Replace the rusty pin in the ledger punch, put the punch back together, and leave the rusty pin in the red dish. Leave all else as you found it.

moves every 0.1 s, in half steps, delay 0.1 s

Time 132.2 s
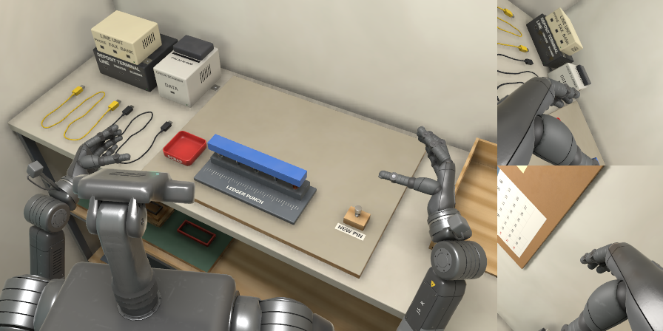C548 R565687424430493571569468565096t515488623i521606624m504606625r487607622l472604602e556769346 L413709459590488542541487410096t515512623i521394624m504394625r487393622l472396602e368781378

hold
B500502495
B500507484
B499514468
B499521453
L496500499 B499526442
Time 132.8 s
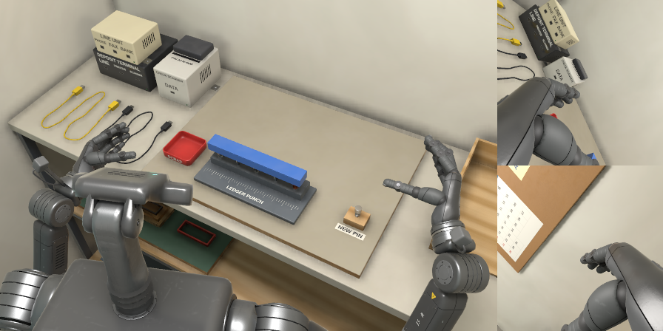C548 R567688416435493576574469560096t515488623i521606624m504606625r487607622l472604602e553769341 L418709461592488536535487407096t515512623i521394624m504394625r487393622l472396602e367781382

B500529435
B500530431
B500530431
B499528435
R498500500 B499525444
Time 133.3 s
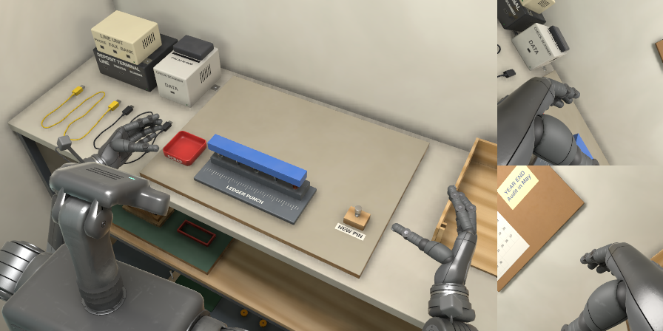C548 R567687383458493590587468538096t515488623i521606624m504606625r487607622l472604602e533769314 L436709467599488510508487401096t515512623i521394624m504394625r487393622l472396602e367781406

B499519456
B500513470
B500506486
hold
hold
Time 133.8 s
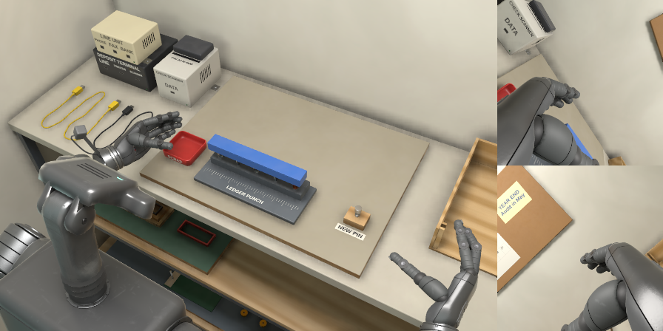C548 R565687372467493594590468529096t515488623i521606624m504606625r487607622l472604602e524769306 L443709468599488500499487401096t515512623i521394624m504394625r487393622l472396602e368781414

hold
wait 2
Li499500500m500504500
Li498500500m500524497r500516501l500505502
Li496500500m501551480r500543492l502529507
Li495500500m502556456r502563465l506558492
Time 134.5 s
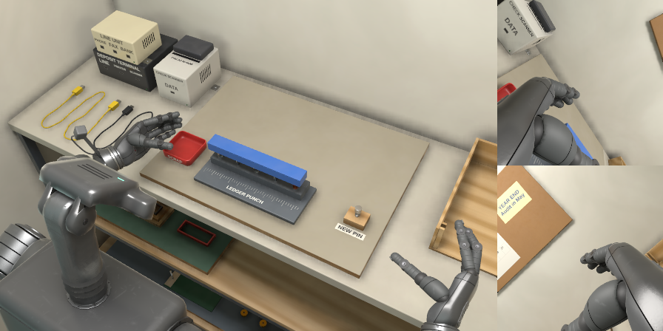C548 R566687372467493594590468529096t515488623i521606624m504606625r487607622l472604602e524769306 L443709468599488501499487401096t515512623i520394624m504401625r487396622l472397603e368781414

Lm502536456r503550448l507560464
Lm501514471r503524456l505535455
Ll501508466
Lm500501495l500499488
Lr500500496l501500494
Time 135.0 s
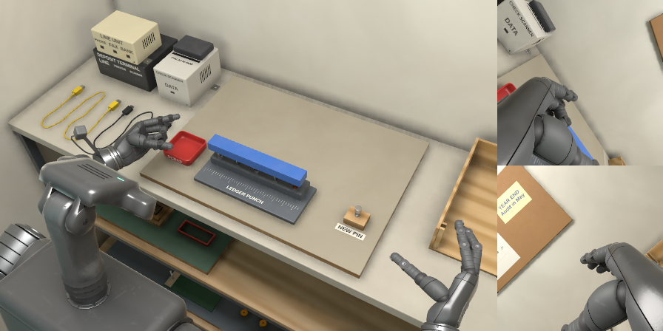C548 R566687372467493594590468529096t515488623i521606624m504606625r487607622l472604602e524769306 L443709468599488501499487401071t515512623i515396624m506456578r490460570l478461566e368781414

Ri499500500m500496500
Ri497500500m500476497r500484501l500495502 Ll500500497
Ri496500500m501449480r500456492l502471507
Ri495500500m502444456r502437465l506442492
Rm502464456r503450448l507440464
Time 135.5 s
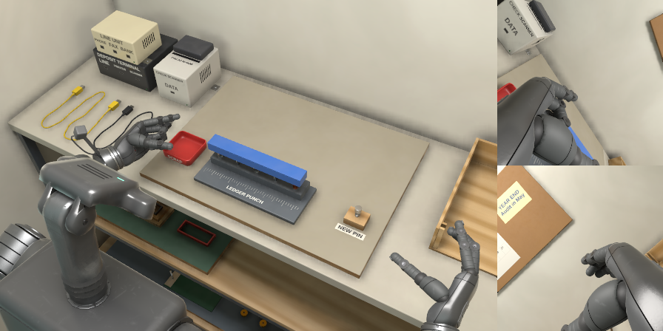C548 R566687372467493594590469529084t515488623i518605624m505568616r487577620l473587608e524769306 L443709468599488501499487401071t515512623i515396624m506456575r490460566l479461560e368781414

Rm501486471r503476456l505465455
Rr501496478l501492466
Rm500499495l500501488
Rr500501496l501500494
hold
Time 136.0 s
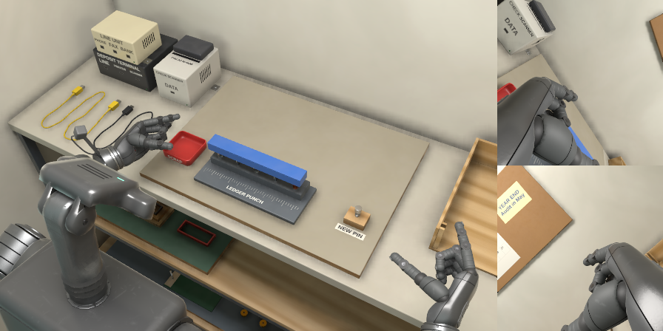C548 R566687372467493594590469529072t515488623i515605624m506544576r490540569l479539563e524769306 L443709468599488501499487401071t515512623i515396624m506456575r490460566l479461560e368781414

Rr500500498l500500498
R495496503502496502500r500500499l500500499
R487488507505492505500
R480478513510486508500e508494500
R471468517513480511500e512490497
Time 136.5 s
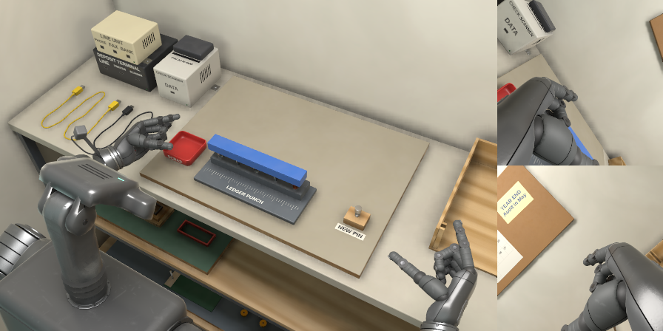C548 R564686373464490593590470532072t515488623i515605624m506544575r490540566l479539560e525768307 L443709468599488501499487401071t515512623i515396624m506456575r490460566l479461560e368781414

R463462518516472517500e515488501
R455454520519466522500e517486504
R451448519521458528500e519484504
R447442518522452534500e521480503
R444438516521446540500e524478505
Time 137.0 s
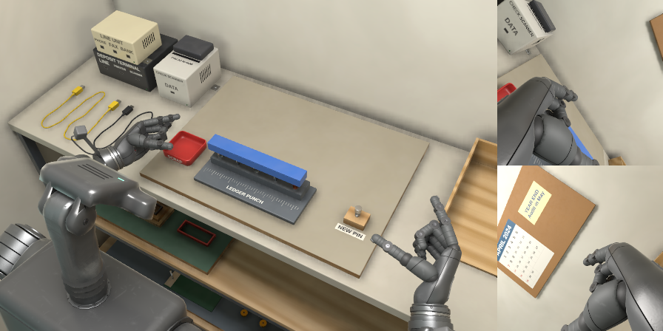C548 R553674377443468576582479553072t515488623i515605624m506544575r490540566l479539560e530764307 L443709468599488501499487401071t515512623i515396624m506456575r490460566l479461560e368781414

R444436515521440547500e526476505
R450436513516434552500e528474506
R457438511511428561500e530470506
R466440514507424568500e530468504
R477444517502420573500e528466504
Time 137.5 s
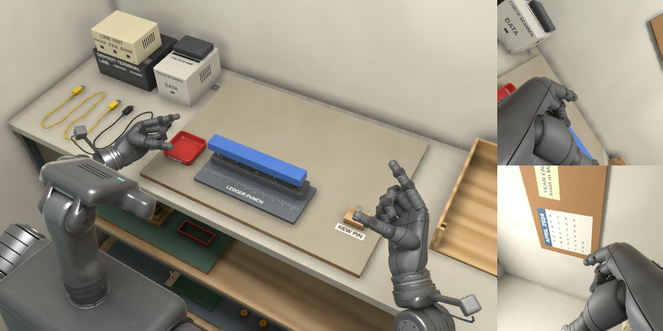C548 R541658379435434538552497585072t515488623i515605624m506544575r490540566l479539560e535759308 L443709468599488501499487401071t515512623i515396624m506456575r490460566l479461560e368781414

R491448523497418579500e528462506
R505452530490414586500e529462510
R517458541486412593500e530460514
R526464554481408598500
R531476565475408602500
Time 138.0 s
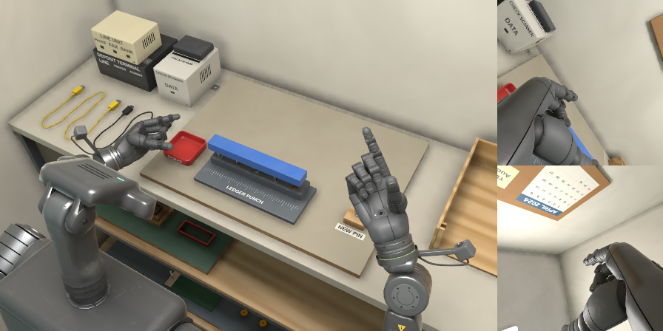C548 R543643385489401508469511594072t515488623i515605624m506544575r490540566l479539560e544748311 L443709468599488501499487401071t515512623i515396624m506456575r490460566l479461560e368781414

R529492577470408607500
R526508589467412608500
R519526596465414608500
R511540598461418609500
R501552596457424612500
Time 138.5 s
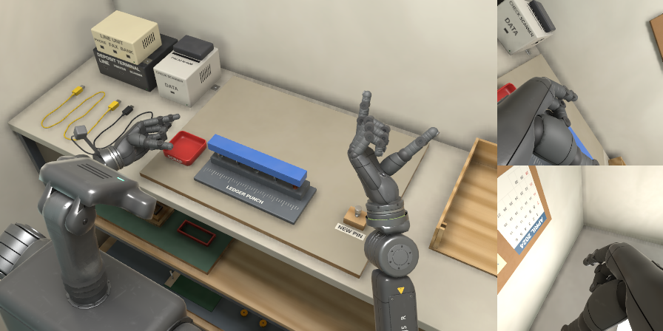C548 R552645408553432550417470547072t515488623i515605624m506544575r490540566l479539560e550737316 L443709468599488501499487401071t515512623i515396624m506456575r490460566l479461560e368781414

R489560590453430613500
R477566581453436613500
R466568569453444611500e516450515
R457570557451452609500e513450513
R454570543448460606500e512448508
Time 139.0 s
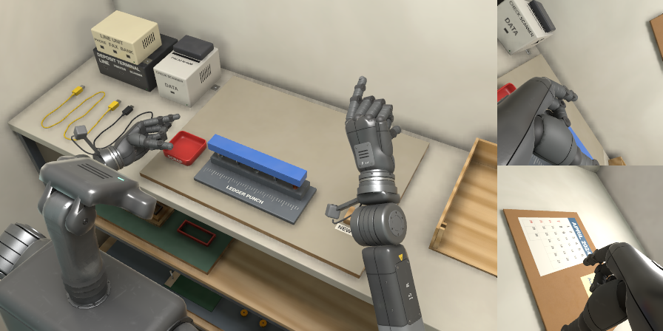C548 R548664431539513591456416531072t515488623i515605624m506544575r490540566l479539560e554724320 L443709468599488501499487401071t515512623i515396624m506456575r490460566l479461560e368781414

R453566529448470600500e509450504
R450564515447478596500e507452505
R452560505450484589500e505456503
R456554495451490583500e504460499
R461548488451494574500e503462495
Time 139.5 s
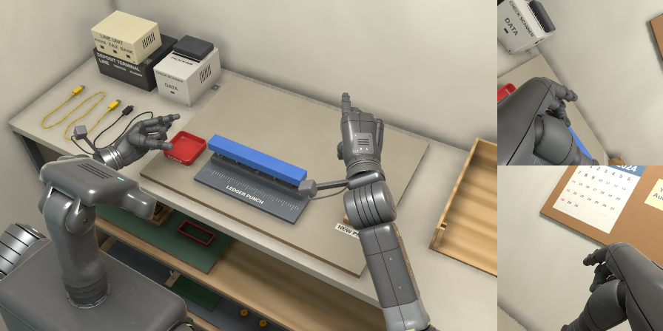C548 R534682436485563576517426565072t515488623i515605624m506544575r490540566l479539560e556713320 L443709468599488501499487401071t515512623i515396624m506456575r490460566l479461560e368781414

R462542484454498568500e502466498
R465536481456500559500e502470498
R471530480460502552500e500474500
R475524479463504545500e500476498
R479518480469504536500e500480498
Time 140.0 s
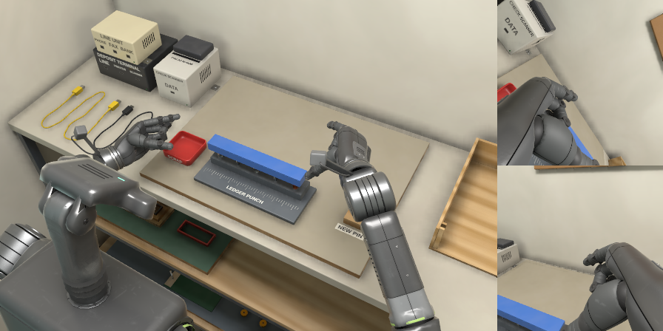C548 R524692431448569551546473585072t515488623i515605624m506544575r490540566l479539560e556706319 L443709468599488501499487401071t515512623i515396624m506456575r490460566l479461560e368781414

R482514482474504528500e500484498
R487512487480504523500e500488498
R490508490485504516500
R494504493492502508500
hold
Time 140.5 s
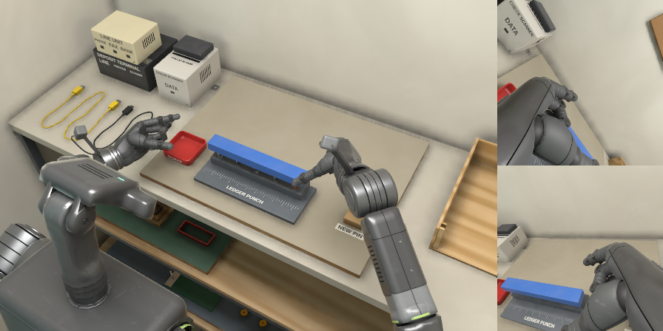C548 R520695427435564540552499585072t515488623i515605624m506544575r490540566l479539560e556703319 L443709468599488501499487401071t515512623i515396624m506456575r490460566l479461560e368781414

hold
hold
hold
R496510509t500501500i500495501 L516500509508514519500t500499500i500501500
R492520520t500506502i500488502 L534500517516528537500t500494501i500507501
R491532533t500511501i500483501 L544500523523534548500t500488502i500511501
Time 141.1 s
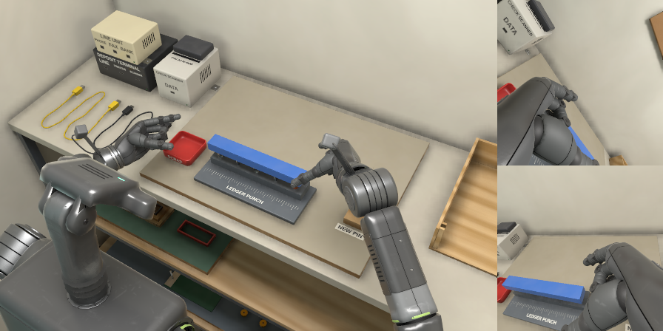C548 R520696427435564540552500585069t515488623i515602624m506544575r490540566l479539560e556704320 L445709468600496494494490401069t515512623i515399625m506456575r490460566l479461560e364776423

R489540541t500515501i500486501 L544500521523536550500t500484501i500509500
R488548548t500512500i500495500 L543500519523536550500t500487500
R485556552i500499500 L541500518523536550500t500494500i500503499
R485558551t500512500i501484499m500500498r500500499l500500499 L540502516524538552500t500487500i500513500m500500498r500499498l500500499
R488554546t500502500i500499500m500500499l500500499 L540504516521536551500t500498500i499500500m500500499r499500500l501500500
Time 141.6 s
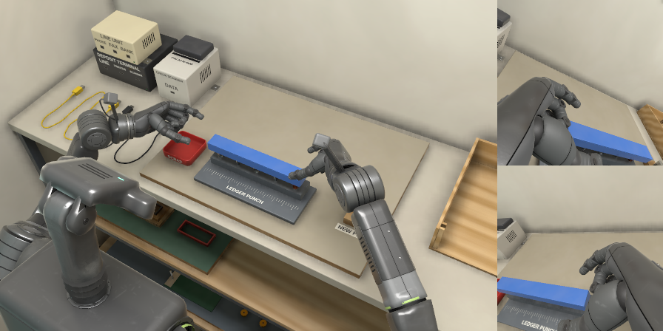C548 R517707439435564540552500586046t515505624i515588626m506544575r490540566l479539560e556708329 L456711473586540468465501406046t515495624i516411626m506456575r490460566l479461560e362753447

R491546535500500500500t500513500i500489500 L542512515517528539500t500495500i500504500
R491540525t500497500i499508500m500500501l500500501e498510517 L546522512512520528500t500504499i500496499m500500501r500500501
R494532518r500500501l500500501 L541532509507510515500t500503500
R497524513 L530532508
R497516507 L515522503
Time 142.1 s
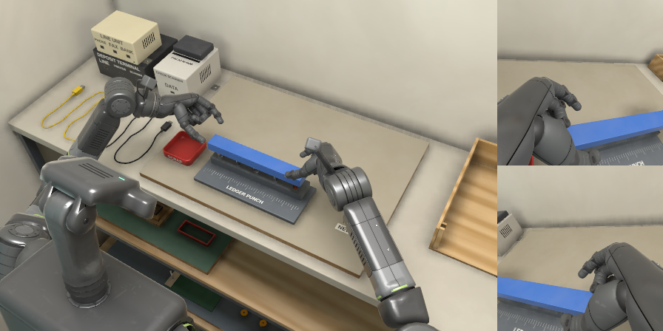C548 R515718447434564539552500586041t515509625i515585626m506544574r490540566l479539560e556711334 L466717476565564460448499415042t515492624i515414625m506456574r490460566l479461560e370744454

R496506501
L500500498
hold
hold
hold
hold
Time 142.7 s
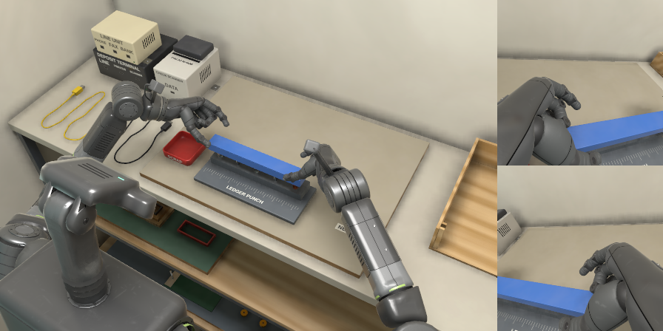C548 R515719447434564539552500586043t515507625i515586625m506544574r490540566l479539560e556712334 L467719476566564460448500414043t515493625i515414625m506456574r490460566l479461560e371745454

L497500497
R499498496
hold
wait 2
R499530504t500502500i500497500 L500530502t500498500i500504500
R500556508t500508500i500492500 L501558506502500500500t500492500i500509500
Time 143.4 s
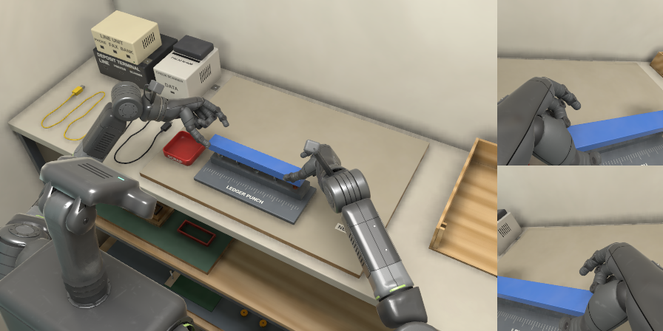C548 R515719447434564539552500586043t515507625i515586625m506544574r490540566l479539560e556712334 L467719476566564460448500414043t515493625i515414625m506456574r490460566l479461560e370746453

R499556506t500511500i500488500 L501556504t500489500i500513500
R500528502t500511500i500488500 L500528502t500489500i500513500
R500508498502500500500t500509500i500488500 L500508498t500491500i500512500
Rt500509500i500489500 Lt500491500i500510500
Rt500509500i500494500 Lt500491500i500504500
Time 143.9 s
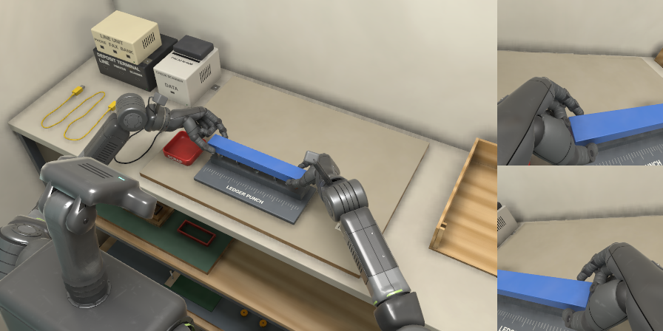C548 R515728448434564540552500586022t515520625i515571626m506544574r490540566l479539560e555716334 L467728477566564461448501414022t515480625i515430625m506456574r490460566l479461560e368750451

Rt500500499i500498499 Lt500495499i500506499r500500499
Rt501513496i502484495m500500498r500501498l500500498 Lt502481494i503520493m500500497r500500497l500500498
Rt503527491i505470489m500500497r500500497 Lt503468488i505533486l500500497
Rt504537486i507463483l501500497 Lt504464486i506536483m500500497r500500497
Rm500500497r500500497l501501497 L498498498t504462485i506537483m500500497r500500497l501500497
R499494496t504538485i506463483m500500497r500500497 L498494498m500500497r500500497
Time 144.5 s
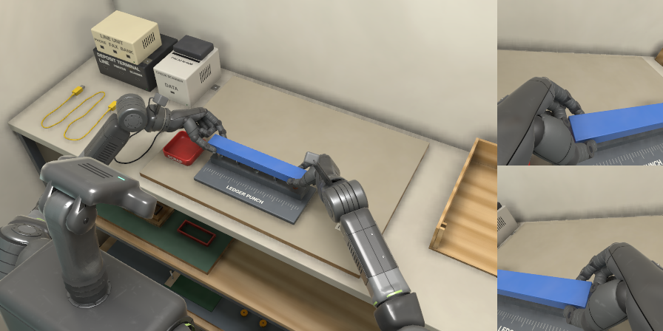C548 R515728448434564540552500586018t515523624i516567625m506544572r490540564l479539558e555716334 L467729477566564461448500414018t516477624i517433625m506456572r490460563l479461557e368750451

R499490496m500500497r500500497l501500498 L498490498m500500497r500500497l501499498
R500486498m500500497r500500497l500500498 L498484498m500500497r500500497l500500498
R500480498 L498480498
R499480496m500500497r500500497l500500498 L498478498m500500497r499499497l500500498
R500478498 L498478500
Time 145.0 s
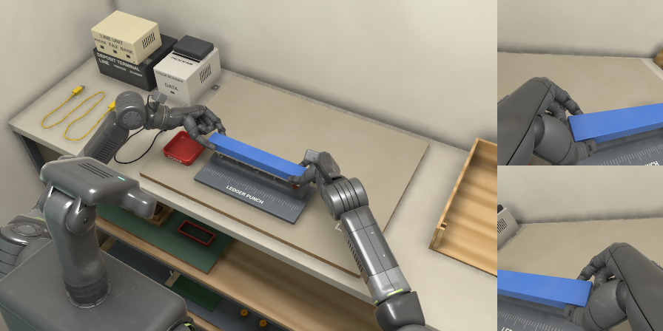C548 R515726448434564540552500586017t515524624i515568625m506544567r491540560l479540554e555715334 L467726477566564461448501414017t515477624i515433625m506456567r491460559l479461554e369749452

R500472498m500500497r499501498l500501498 L498474500m500500497l500499498
R500470498 L498472498
R500480498m500501498 L498482498m500499498r500499499l500499499
Rm500501498r500501499l500501499
hold
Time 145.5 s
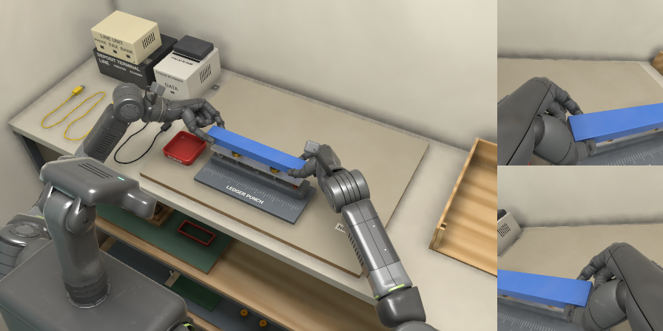C548 R515720448434564540552500586017t516524624i515568625m506544564r490541557l478541552e555713335 L467721477566564461448501414018t515477624i515433625m506456563r490459557l479460552e370746454

Lr500498499l500499499
Rt503537485r500501499
R509500512 L507498513
R525500539e495494532 L523498540
R541502567 L539500567
R549504583 L550504585
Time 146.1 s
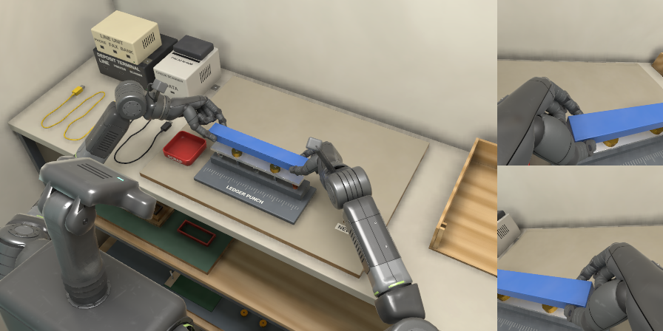C548 R518720453434564540551500586018t515524624i515568625m506545563r490542556l478542551e554712341 L470720482566564461448500414018t515477624i515433625m506455563r490457556l478458551e375744455

R552514589500500500500 L553514591
R552524589 L553524591
R549540583 L549540583
R546558576 L543556574
R539570565 L537568566
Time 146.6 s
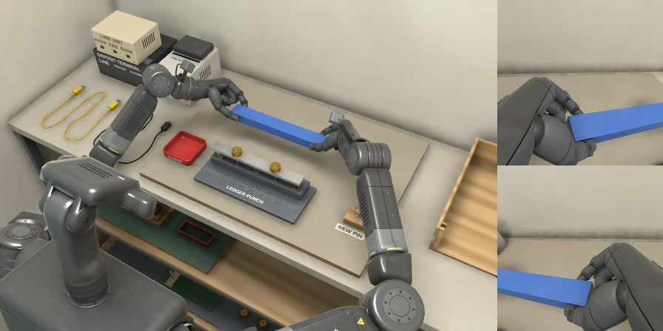C548 R531726475434564539551500586018t515524624i515568625m506545563r490542556l478542551e547716360 L483727504565564460448500415018t515477624i515433625m506455563r490457556l478458551e390738457

R533574556 L533574556
R524568542e469522544 L524566542
R514558526 L514556526
R507544511 L507544511
R502532502 L503534503t503463485
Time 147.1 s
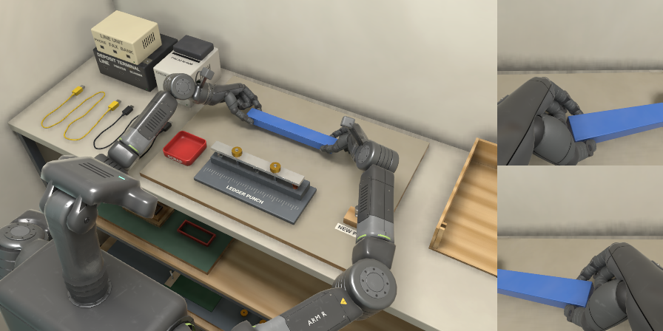C548 R538743486434564539551500586018t515524624i515568625m506545563r490542556l478542551e540722370 L490743515566564460448500415018t515477624i515433625m506455563r490457556l478458551e397738456

R500520498 L500522498
R500512498 L500510498
hold
hold
Rt502528491i505470489r500501500 L498500498t502472491i505529489
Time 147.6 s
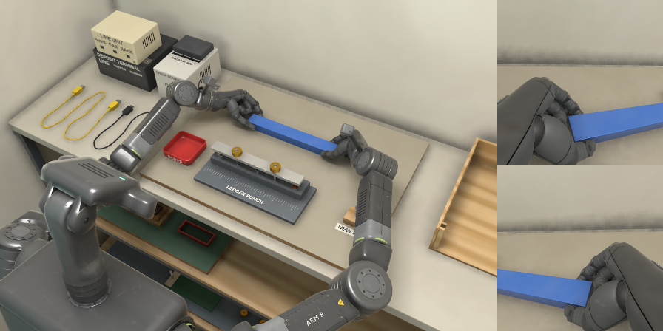C548 R538747486434564540551500586018t515523624i515568625m506545563r490542556l478542551e540724370 L490747515566564461448501414018t515477624i515432625m506455563r490457556l478458551e398739455

R500502498t501510498i502489498 Lt501490498i502510498
Rt500499500i500501500r500499500 Lt500501500i500499500
Rt500499500i500501500r500499500 Lt500501500i500499500
Rt500499500i500502500 Lt500502500i500499500
R498498498t500499500i500502500 L500498498t500502500i500498500
R498486498t500495500i500505500m500499502r500500501l500499501 L500478498t500505500i500495500m500500502r500501501l500501501
R498470498t500490500i500512500m500499506r500498503l500498504 L500450498t500509500i500488500m500501505r500501502
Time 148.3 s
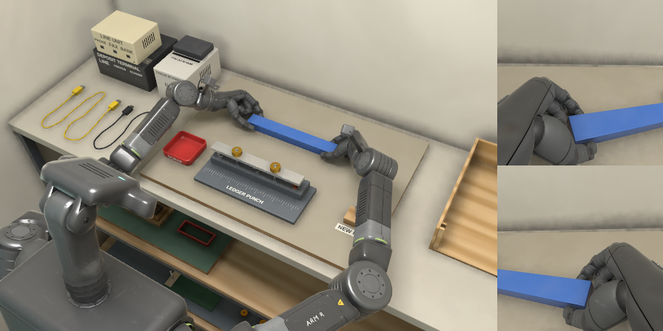C548 R538747486434564540552500586022t516521624i515571626m506545563r490542556l478542551e540724370 L490747515566564461448500414023t515480624i515430625m506455563r490457556l478458551e397739455

R500452498t500486500i500515500r500499506l500499503 L498422490502504500500t500513500i500485500m500502507r500502506l500501504
R497442497t500485500i500517500m500500506r500499504l501499506 L497414478507510503500t500515500i500483500m500501508r500501504l501501504
R490436490497500497500i500510500m500500506r500500503 L497430470517528504500i500489500m500500506r500503504l501501506
R478436484494500491500r500500502l501499504 L497454466528544508500t500506500r500501505
R467444479487502480500m500500504r500500502l500500502e515446486 L497470460535554509500m500500502l501501504
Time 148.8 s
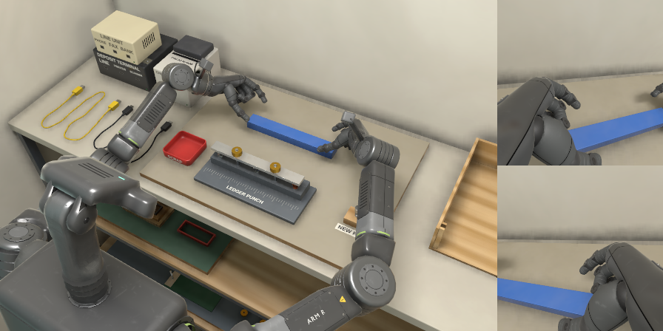C548 R537734485435566539552500586049t515503624i515591626m506544572r490540562l479539558e542717369 L489730511559569458438506422049t515497624i515409626m506457573r490460562l479460556e399730458

R457456473481502469500r500500502e514434489 L498476453537558508500l500500502
R449464464478504464500r500500502l500500501e510428492 L497478449537558508500
R442472462475504462500r500500502 L497480448537558508500r500500501l500500501
R440474460475504462500r500500502 L496478446537558508500
R440476462475504462500 L496482446535556511500
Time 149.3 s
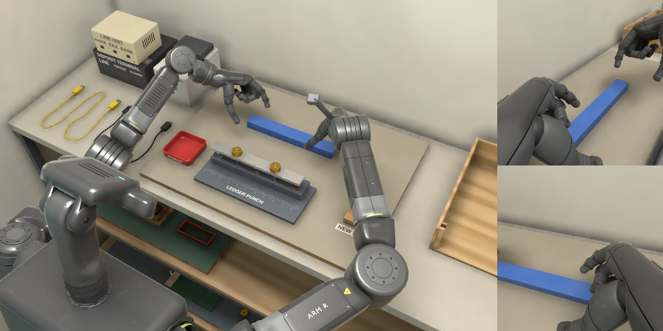C548 R526725478457586527554501584050t515502624i515591626m506544574r490540565l479539560e544701367 L488725500533586460408518464051t515498624i515409626m506457574r490460566l479461560e404721459

R440476462475504462500 L494480446535556511500
R440476462473504463500 L494480446537556510500
R440478460473504463500 L496482444537558508500
R444482459475504462500 L496482444535556509500
R447492456481502469500e470456521 L494486444535556509500e508468500
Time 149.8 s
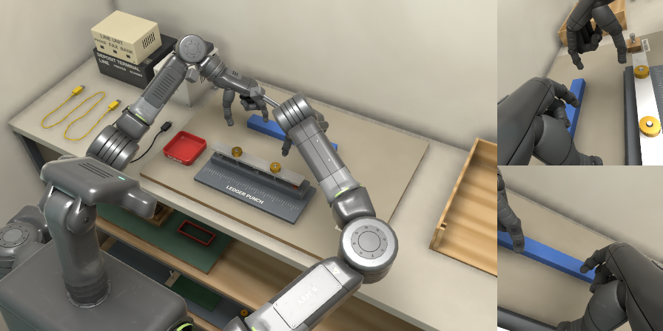C548 R513721467487599508558501582050t515502624i515591626m506544574r490540566l479539560e537687373 L486721487510597479402513517051t515498624i515409626m506457574r490460566l479461560e409714458

R454502457487500480500e481468508 L489490443535554509500e498476502
R464512459492500492500 L481502441526540507500e485504505
R471516463 L478512437515526505500
R481516469 L475522444
R486512474500500500500 L478520456
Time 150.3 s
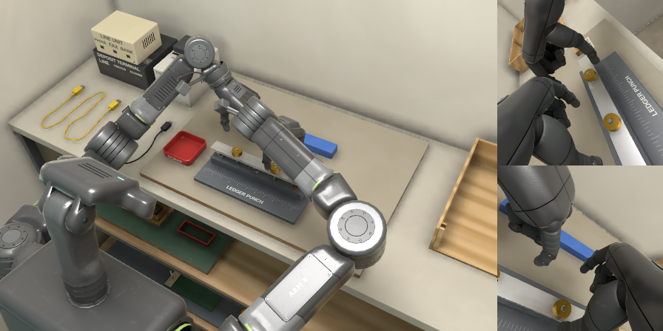C548 R504722458500600500558500581050t515502624i515591626m506544574r490540566l479539560e536683373 L482721474500600500414500551051t515498624i515409626m506457574r490460566l479461560e405716459

R493508485 L484514475
L493504489500500500500
R498500498
hold
hold
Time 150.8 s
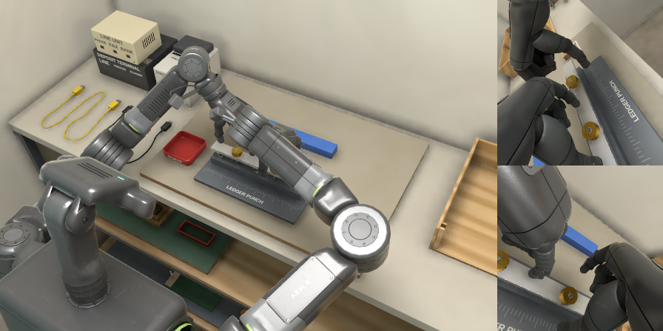C548 R503724455500600500558500581050t515502624i515591626m506544574r490540566l479539560e537684372 L480724469500600500414500551051t515498624i515409626m506457574r490460566l479461560e403719460

Li500499500
Lt500503500i500496500
Lt500508500i500491500
Lt500512499i500488498
Lt501511498i501490498
hold
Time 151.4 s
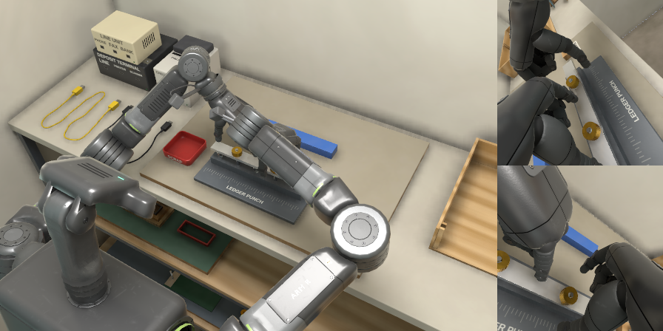C548 R503724455500600500558500581050t515502624i515591626m506544574r490540566l479539560e537684372 L480724469500600500414500551067t515509624i515398625m506457574r490460566l479461560e403719460

L498500498i500496499
Lt500501500
hold
Ri500501500
Rt500499500i500503500
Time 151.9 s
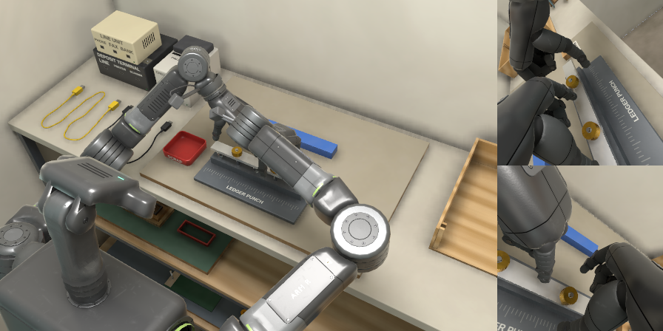C548 R503724455500600500558500581051t515502624i515591626m506544574r490540566l479539560e537684372 L479724469500600500414500551072t515512623i515394624m506457574r490460566l479461560e403719460

Rt500495501i500507500
Rt499490500i500511499
Rt499488499i500511498
Rt500491498
Ri500503499
hold
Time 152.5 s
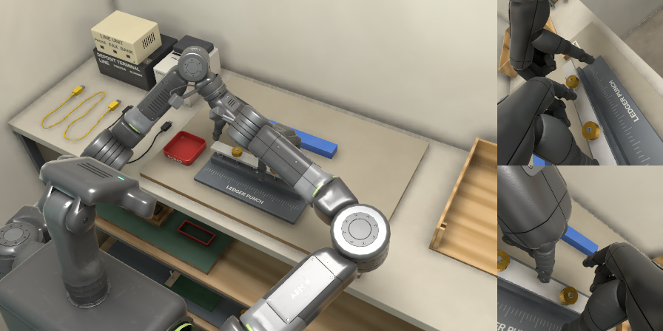C548 R503724455500600500558500581070t515489623i515603624m506544574r490540566l479539560e537684372 L479724469500600500414500551072t515512623i515394624m506457574r490460566l479461560e403719460

hold
R500502498t500502501i500497501 L500500500t500498501i500507502
Rt500508501i500491501 L502502500t500493502i500513502
R500504498t500512501i500488501 Lt500489501i500516499
Rt500514501i500488499 L500504498t500488501i500512495
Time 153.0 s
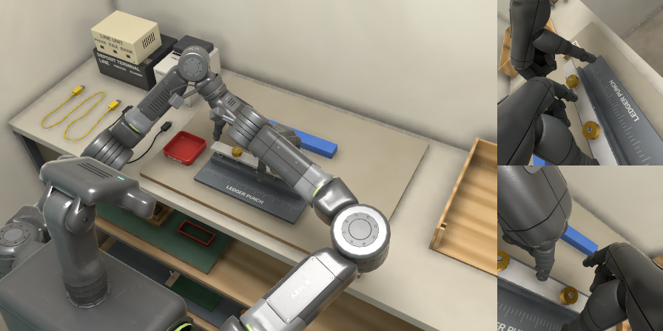C548 R503724455500600500558500581065t515491624i515598625m506544574r490540566l479539560e537684372 L480724469500600500414500551063t515508624i515404626m506457574r490460566l479461560e403719460

R498506498i500488491 L500506498t500489498i500510488
R498512498i501487484 L500512498t500491494i501511484
R498520498t500501497i501489484 L500518498t500490487i501511487
R500526498t500504493i501490490 L498526498t500489484i501510493
R500528498t500510487i501490497 L498528498t500490487i501510498
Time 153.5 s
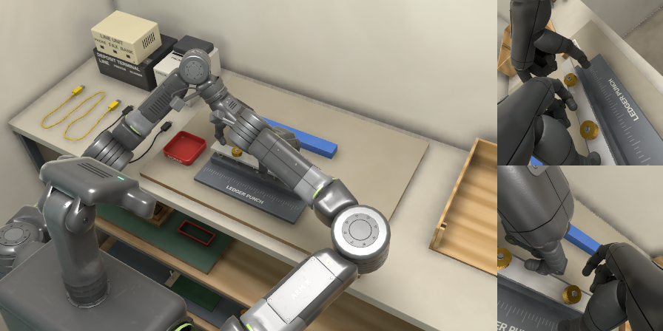C548 R502727455500600500558500581042t515504624i516578609m506544574r490540566l479539560e537686372 L480727469500600500414500551035t516490616i516424608m506457574r490460566l479461560e402722459

R500526498t500511484i501490500 L498528498t501488493i501512500
R500520498t501510487i502488500 L500520498t501489497i501512500
R500514498t501509493i501488500 L500514498t501489499i501511500
Rt501509498i500494500 Lt501492500i500499500
Rt501511499i499501499 Lt501496500
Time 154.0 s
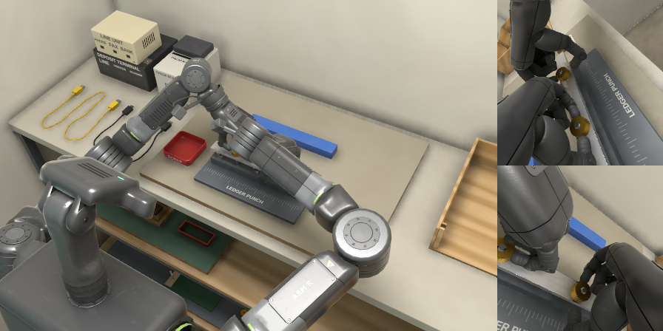C548 R503732455500600500559500581021t516518607i518565608m506544574r490540566l479539560e538688373 L480732469500600500414500551013t517475606i518437608m506457574r490460566l479461560e402725459

Rt501509500i500502499 Lt500496497i502511494m500500499r500500499l500500499
R497502497t501509500 Lt501485492i505524486m500500497r500500497l501500497
Rt500504500i500499499 Lt503477487i507530479
Rt500507496i502487494m500500498r500500499l500500499 Lm500500497r500500497
Rt502517490i505477487m500500497r500500497l500500497 Lt503472484i507532477m500500497r500500497l501500497
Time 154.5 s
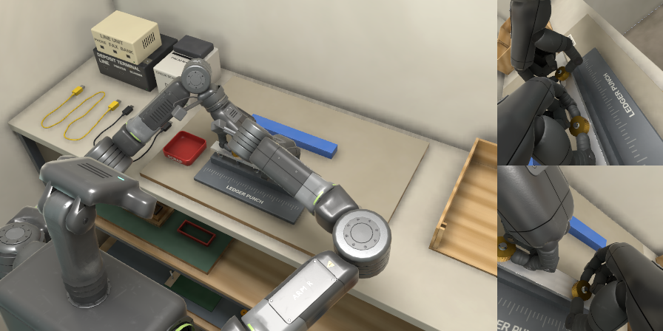C548 R502732455500600500558500581011t517529607i517566608m506544574r490540566l479539560e538688373 L480732469500600500414500551011t517473606i518437608m506457571r490460563l479461557e402725459

R500500500500498500500t504526483i507472480m500500497l501500497 L498502498500498500500t503473484m500500497
R500500498500482500500i506473481m500500497r500500497 L500502498500484500500m500500497r500500497
R498500498500464500500t504530482i507471480m500500497r500500497l501501498 L500502498500468500500i507533476m500500497r500500497l500500498
R498500498500454500500m500500497l500500498 L500502498500460500500
R496500499500452500500m500500497r500500497l500500498e521508473 L500502498500456500500i507533475m500500497r500499498l500500498
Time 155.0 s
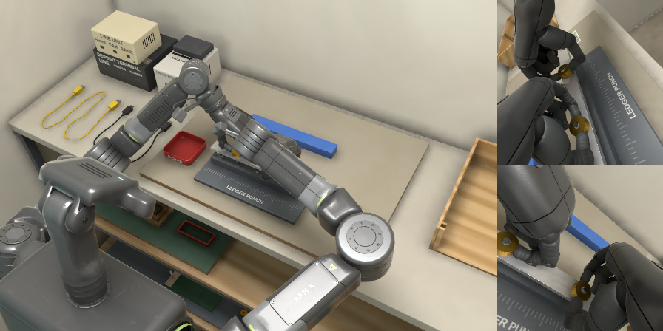C548 R503732455500600500546500589010t520529607i517565608m506544569r491540562l479540556e541690369 L480732469500600500408500540010t515471607i518436609m506457567r491460559l479461554e399727459

R496502501500450500500t499528481i507470479m500500497r500500497l500500498 L500502500500456500500
R494502501500448500500 L502502500500456500500
R494502501500448500500i507470478m500500497r500501497l500501498 L502502502500456500500t509474483m500499498r499499499l500499499
R496502499502450500500 L500502502500454500500
R496500499502450500500 L500502502500454500500
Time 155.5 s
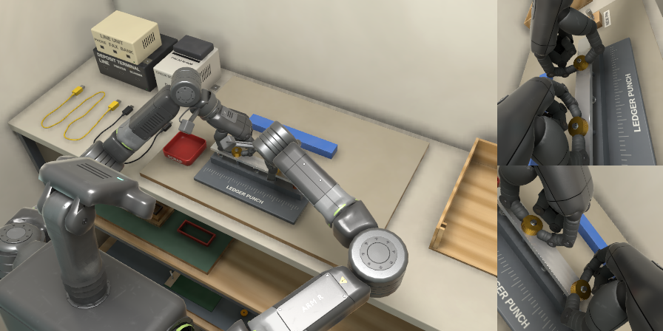C548 R503732455500600499511501599009t524531607i517565608m506544566r491540558l479540553e544693365 L480732469500600500400500509009t511471607i519436608m506456564r491459558l479461552e395729459

R496502499500450500500i507469477m500501498r499501499l500501499 L500502502500454500500t511474483m500499500r500499499l500499499
R496502499500448500500 L500502500500456500500
R496502499500452502500 L500502500500458500500
R496502499500468502500t495526481r500501499l500501499 L502504498500472500500i507533476r500499499l500499499
R496502499500486500500
